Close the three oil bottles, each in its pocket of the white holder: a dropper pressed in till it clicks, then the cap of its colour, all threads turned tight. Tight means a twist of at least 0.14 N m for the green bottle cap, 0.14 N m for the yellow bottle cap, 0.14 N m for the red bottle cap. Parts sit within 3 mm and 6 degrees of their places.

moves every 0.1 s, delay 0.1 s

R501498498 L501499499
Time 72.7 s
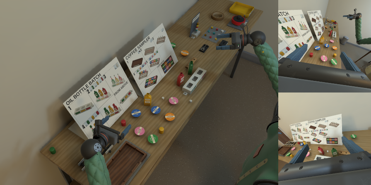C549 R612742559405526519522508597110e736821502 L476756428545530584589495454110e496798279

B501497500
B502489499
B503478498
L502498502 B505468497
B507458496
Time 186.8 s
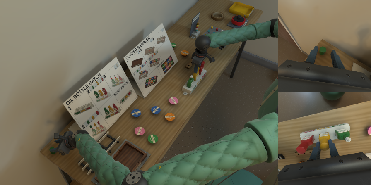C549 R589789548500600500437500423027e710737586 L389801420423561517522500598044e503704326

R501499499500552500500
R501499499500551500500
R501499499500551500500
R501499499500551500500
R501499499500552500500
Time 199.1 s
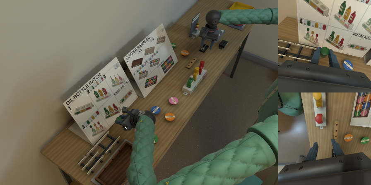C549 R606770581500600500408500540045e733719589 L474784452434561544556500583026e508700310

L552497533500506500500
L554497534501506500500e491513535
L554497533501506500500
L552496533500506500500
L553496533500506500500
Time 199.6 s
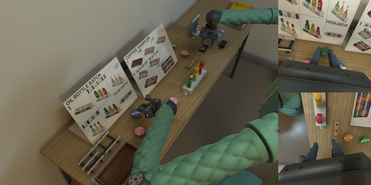C549 R606770581500600500408500540045e733719589 L500783469439561551564500577026e504707326

L553496532500506500500
L554497533500506500500e496517546
L553496533500506500500e497515549
L553496533500506500500e500516550
L554497533500506499500e503517551
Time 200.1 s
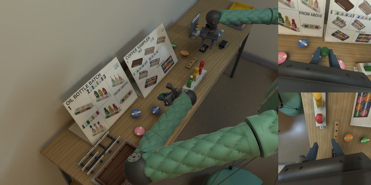C549 R606770581500600500408500540045e733719589 L532781490446561558573501568026e502717349

L553497532501506499500e505516551
L553497532501506500500
L553496532500506500500
L553496532500506500500
L553496532500506500500
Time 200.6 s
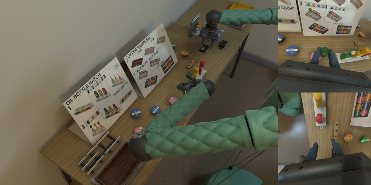C549 R606770581500600500408500540045e732720589 L561780509453561563580500560026e506726376

L551496531500506500500
R500498498 L544497526500505500500
L532497518500504500500
L522497512
L512498506501501500500
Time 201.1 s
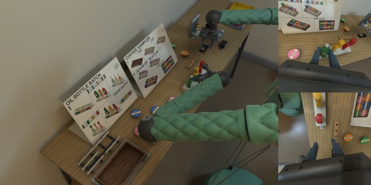C549 R606770581500600500408500540045e732720589 L583779524458561567585500552026e514733401

L506498502
hold
hold
hold
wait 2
R500498498 L500499497
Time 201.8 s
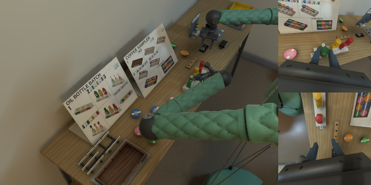C549 R606770581500600500408500540045e732720589 L586779525459561568585500552026e515734404

R500498497 L500499496
hold
hold
R501498499
hold
hold
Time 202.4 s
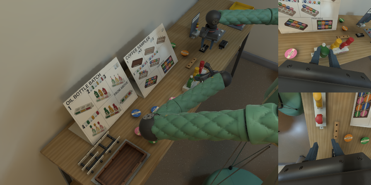C549 R606770580500600500408500540045e732720589 L585779524459561568585500552026e515734404

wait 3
L499498500
L495499506
L491499513
L489498516
L489499516
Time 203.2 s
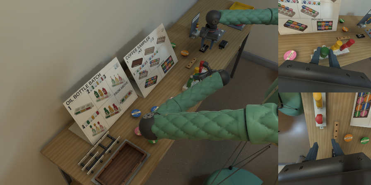C549 R606770580500600500408500540045e732720589 L584779527459561568585500552026e515733405

L491502513
L493505509
L496509503
L499512500
L501511499
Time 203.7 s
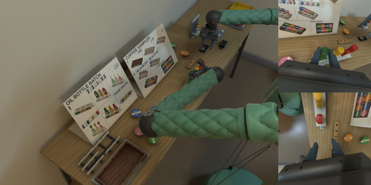C549 R606770580500600500408500540045e732720589 L578782534459561568585500552026e515732406

L501507498
L501504498
L500501499500502500500
L501499499499508500500
L501499499500514500500
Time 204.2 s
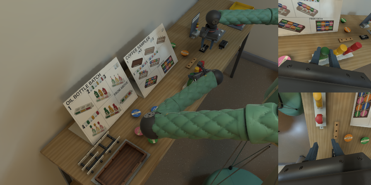C549 R606770580500600500408500540045e732720589 L578786534459561568586500551026e516734406

L501499498500518500500
L501499498500519500500
L501499498500517500500
L501499498499514500514
L501499499499509500500
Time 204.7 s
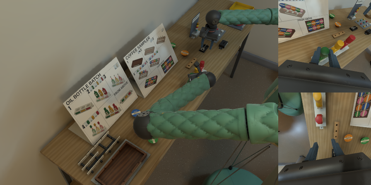C549 R606770580500600500408500540045e732720589 L579786535481561577597500524026e509724399

hold
hold
L501499498500497500500
L500499498498485500500
L499499498495473499500
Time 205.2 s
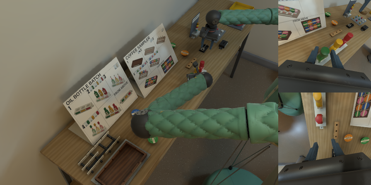C549 R606770580500600500408500540045e732720589 L579786535486561578598500518040e507721399

L500499499495466498500
L499499499495464497500
L499499498495465497500
L499499497495464496500
L498499496496464496500
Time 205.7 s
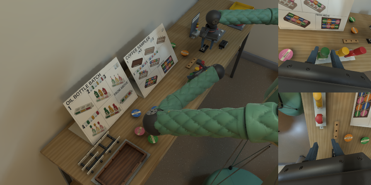C549 R606770580500600500408500540045e732720589 L578786534450569553572499569040e521737413

L499498496497464496500
L499498496498464495500
L500499497498465495500e525508529
L500499497499471496500e501470537
L500498498500477497500e487450538
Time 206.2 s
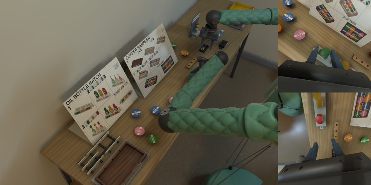C549 R606770580500600500408500540045e732720589 L577787533437576514521500598040e537750426

L499498497500480496500e489454532
L500498496500477495500e495463528
L501498496501471495500e500468526
L502498496502467494500e503476522
L502499497503466494500e504488514
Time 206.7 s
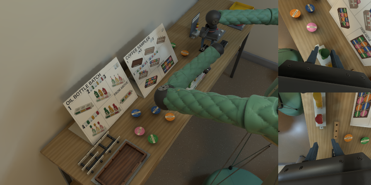C549 R606770580500600500408500540045e732720589 L577787532445581482469500595040e532727442

L502499497503468495500e504497507
L501499498502481497500
hold
hold
hold
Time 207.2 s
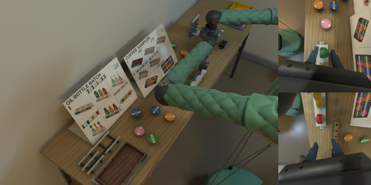C549 R606770580500600500408500540045e732720589 L578787532462586465432500573040e533725444

R512498515500500500536 L502498499504493496500e496491501
R524499532 L502499499509483491500e487483496
R530498541 L502499499514472490500e479474490
R532498542 L503501499518462489500e476478482
R531497541 L503499500519456492500e482501473
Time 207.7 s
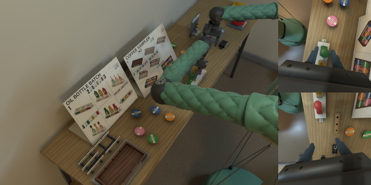C549 R614770592500600500408500540080e740707590 L578788532478592469417499556040e527718441

R529497538 L502499500519452495500
R523497529 L502500500517451498500e496530470
R516497519 L500500501513450501500
R509498510 L500500501510448502500
L500499500507447503500
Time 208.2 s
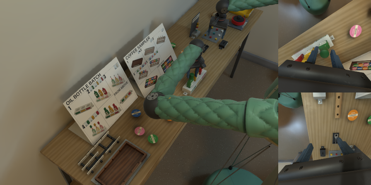C549 R626770609500600500408500540081e748679592 L579788533501600492402499480040e520726424

L501498499503446502500e512525495
L501499499501446501500
L501499499500447500500
L501499498500448500500e518526499
L500499498500447500500
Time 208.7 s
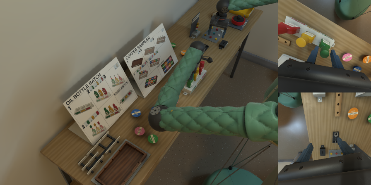C549 R627770611500600500408500540081e748678592 L579788533501600500474500404040e526741418

L500499498500449501500
R502498499 L501499498500458501500e518521502
L501498499500470500500
L500498499500483500500
hold
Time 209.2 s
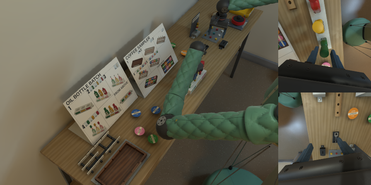C549 R627770611500600500408500540081e748678592 L579788533500600500554500416040e535754416

hold
hold
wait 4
L500499499500500500460
hold
hold
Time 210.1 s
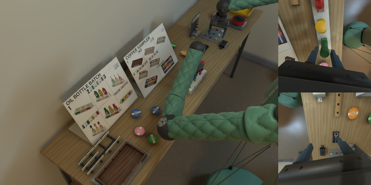C549 R627770611500600500408500540081e748678592 L579788533500600500558500419040e535754416

hold
hold
hold
L501498499500502500500
L501498499501519500500
L501498498501539500500e484476508
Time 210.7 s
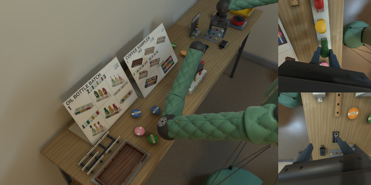C549 R627770611500600500408500540081e748678592 L579788533500600500557500418026e535754416

L500498498500549500500
L500499499500552500500
L501499499500552500500e485472511
L501498498500551500500
L500498498500551500500
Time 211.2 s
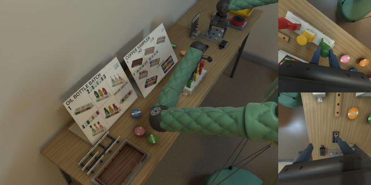C549 R627770611500600500408500540081e748678592 L579788533500600500474500403026e526740419

L500498498500552500500
L501498498500552500500e491474511
L501499499500551500500
L500498499499552500500
L500498498500552500500e494477511
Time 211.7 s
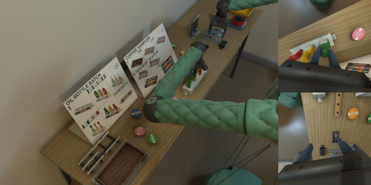C549 R627770611500600500408500540081e748678592 L579788533500600500403500476026e519727422

L501498498500551499500
L501498498500551500500
L501498498500552500500
L501498499500551500500e498479512
L501499499499551500500
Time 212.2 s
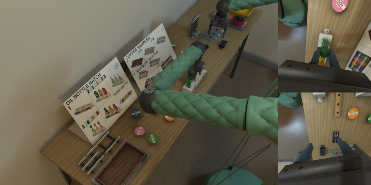C549 R627770611500600500408500540081e748678592 L579788533500600501426500567026e515715425

L501498498499550500500
L500498498500551500500
L500498498500552500500e500483510
L500498498500551500500
L500498498500551500500
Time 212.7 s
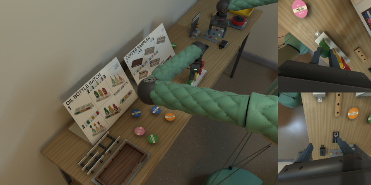C549 R627770611500600500408500540081e748678592 L579788533500600500503500600026e513704429

L500498498500551500500
L501498499500552500500e503486511
L501498499499551500500
L501498499500552500500
L501499498500551500500
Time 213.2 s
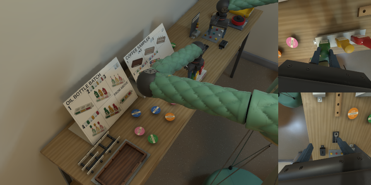C549 R627770611500600500408500540081e748678592 L579789533500600500589500545026e513696432

L500498498500550500500e503490509
L500498498500542500500
L500498498500532500510
L500498498500519500500
hold
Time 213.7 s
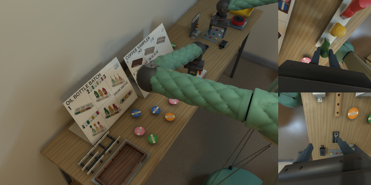C549 R627770611500600500408500540081e748678592 L579789533500600500597500474026e513690434

hold
hold
L501499499
hold
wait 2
L500498498500478500500e503506503
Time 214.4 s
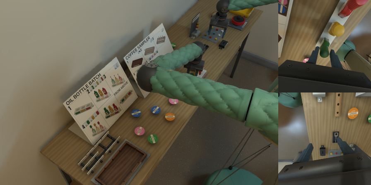C549 R627770611500600500408500540081e748678592 L579789533500600500595500469036e513690434

L500498498500456500500
L500499499500448500500
L500499499500447500500e503517499
L501499499500448500500
L501499498500448500500
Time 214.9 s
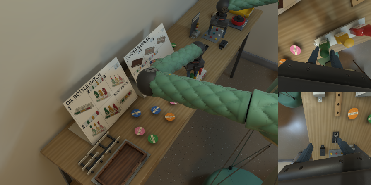C549 R627770611500600500408500540081e748678592 L579789533500600500595500530036e513695432

L501499498500448500500e504516500
L500498499500448500500
L501498499500448500500
L501499498500447500500
L500499498500447501500e505518499
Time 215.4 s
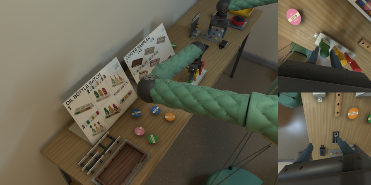C549 R627770611500600500408500540081e748678592 L579789533501600500518500598036e513703429

L500499499500449501500
L501498499500449500500
L501499498500447500500e507522498
L500499499500447500500
L500499499500447500500
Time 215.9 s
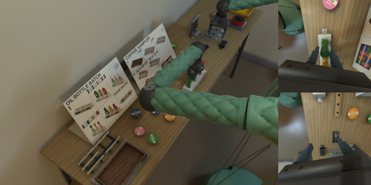C549 R627770611500600500408500540081e748678592 L579789533500600500428500569036e515713426

L501498499500448500500e509522498
L501499499500448500500
L501499498500448500500
L500499498500448500500e511523498
L500498499500447500500
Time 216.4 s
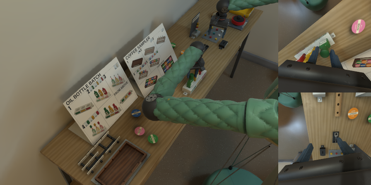C549 R627770611500600500408500540081e748678592 L579789533500600500401500487036e519726422

L500499499500447501500
L501500498500448501500e514525499
L501499499500448500500
L500498499501449500500
L501499498500447500500e518525499
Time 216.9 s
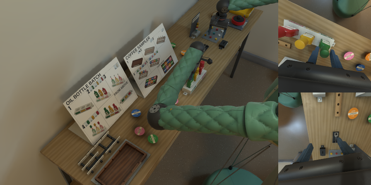C549 R627770611500600500408500540081e748678592 L579789533500600500466500406036e525739419

L501499498500448500500
L501499499500449501500
L501499499500458501500
L500498499500469500500e515515502
L499499498500484500500
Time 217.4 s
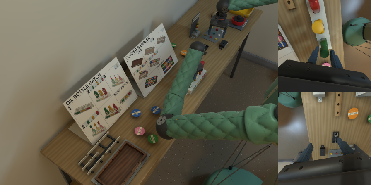C549 R627770611500600500408500540081e748678592 L579789533500600500555500417036e535753416

hold
hold
L501498499500500501464
hold
hold
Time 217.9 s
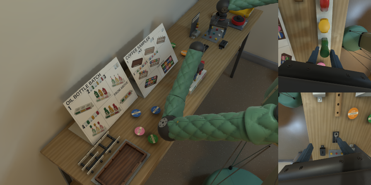C549 R627770611500600500408500540081e748678592 L579789533500600500567500425036e536755416

hold
hold
hold
L500498499501522500500
L500499499501543500500e482476508
L500499499500551500500
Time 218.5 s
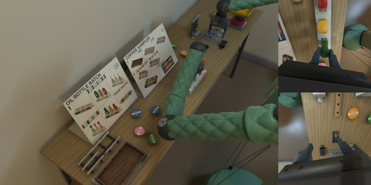C549 R627770611500600500408500540081e748678592 L579789533500600500556500417026e535753416

L500499498500551500500
L500499498500552500500e485471510
L501499498500552500500
L501499499500551500500
L501499499500552500500e489474511
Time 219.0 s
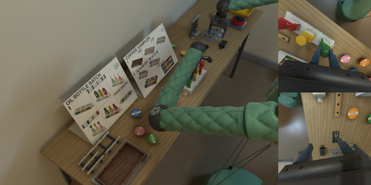C549 R627770611500600500408500540081e748678592 L579789533500600500464500407026e525738419

L500499498500552499500
L500499498500552499500
L501499498500551500500e493477511
L501499499500551500500
L501499499500551500500
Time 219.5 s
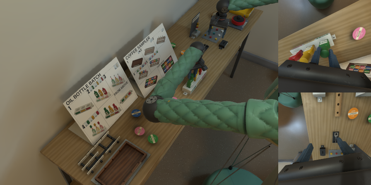C549 R627770611500600500408500540081e748678592 L579789533500600500403500477026e518725422

L501499498500551500500
L501499498500552500500e497479511
L500499498500551500500
L500499499500551500500
L501499499500552500500
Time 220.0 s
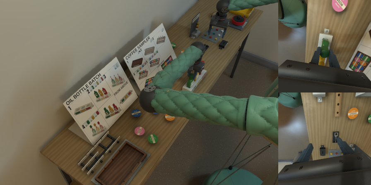C549 R627770611500600500408500540081e748678592 L579789533500600500426500567026e515713426

L501499498500551500500e500482511
L501499498500551500500
L500499498500552500500
L500499498500552500500
L500499498500551500500e502486511
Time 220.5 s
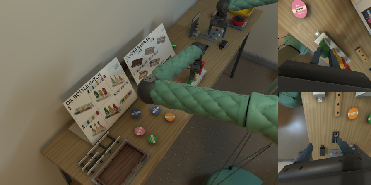C549 R627770611500600500408500540081e748678592 L579789533500600500514500599026e513703429

L501499498500552500500
L501499499499551500500
L501499499499552500500
L501499498500551500500e503488509
L500499498500550500500
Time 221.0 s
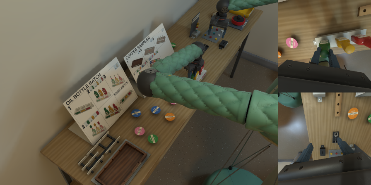C549 R627770611500600500408500540081e748678592 L579789533500600500585500553026e513695432

L500499498500543500500
L500498498500531500510
L500498498500516500500
hold
L501498499500501500500
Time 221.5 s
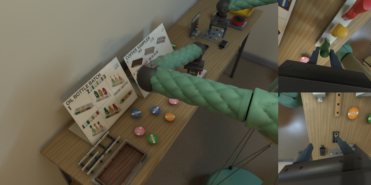C549 R627770611500600500408500540081e748678592 L579789533500600500598500480034e513690434

hold
hold
L500499499
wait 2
L500498498500478500500e503507503
L500498498500457500500
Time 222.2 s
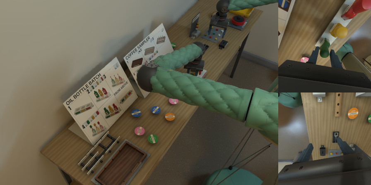C549 R627770611500600500408500540081e748678592 L579789533500600500598500478036e513690434

L501499498500450500500
L501499498500450500500e503516499
L501499499500449500500
L500498499500449500500
L501499499500448500500e504518499
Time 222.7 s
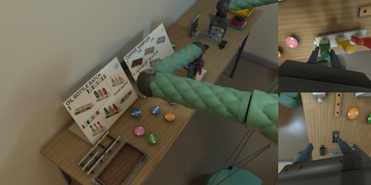C549 R627770611500600500408500540081e748678592 L579789533500600500579500562036e513696432

L500499499500450500500
L500499499500450500500
L500499498500449500500e504517498
L501499498500448501500
L501498499500449501500
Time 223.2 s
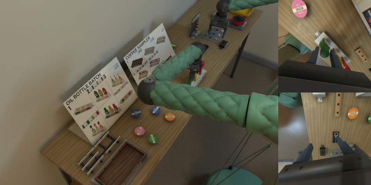C549 R627770611500600500408500540081e748678592 L579789533501600500504500600036e513705428

L501499498500449500500
L500499498500450500500e506519498
L500499499500450500500
L500498499500449500500
L501499499500448500500
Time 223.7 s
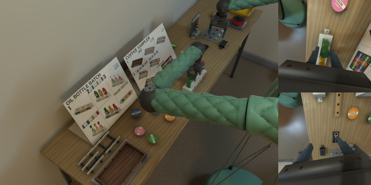C549 R627770611500600500408500540081e748678592 L579789533500600500415500553036e515715425

L501499498500448500500e509521499
L501499498500449500500
L500498499500449500500
L500499499500449501500
L500499499500450501500e512522499
